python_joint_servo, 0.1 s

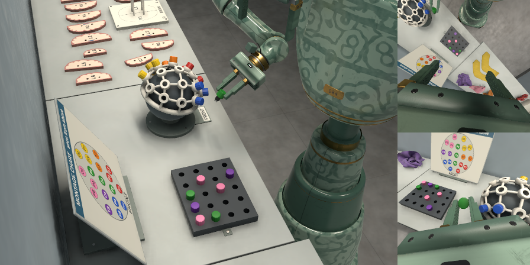R joints 11 65 -94 134 -17 -113 -48, 241 -297 1013, 87 -22 -44, -9 -95 29, 23. L joints 130 -6 -102 63 -88 116 -152, 405 -74 1413, 0 0 -100, 0 100 0, 110. Torso joints 510. Base. Camera 1180 427 1959, -55 -48 -69, -67 74 2
right.servo_j([0.194, 1.126, -1.641, 2.346, -0.299, -1.975, -0.835])
right.gripper.move(0.023)
left.servo_j([2.272, -0.105, -1.774, 1.106, -1.530, 2.028, -2.649])
left.gripper.move(0.110)
torso.move(0.510)
base.move(0.000, 0.000, 0.000)

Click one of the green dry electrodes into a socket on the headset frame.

right.servo_j([0.105, 1.222, -1.722, 2.300, -0.465, -2.088, -0.645])
right.gripper.move(0.012)
left.servo_j([2.274, -0.106, -1.774, 1.103, -1.530, 2.030, -2.651])
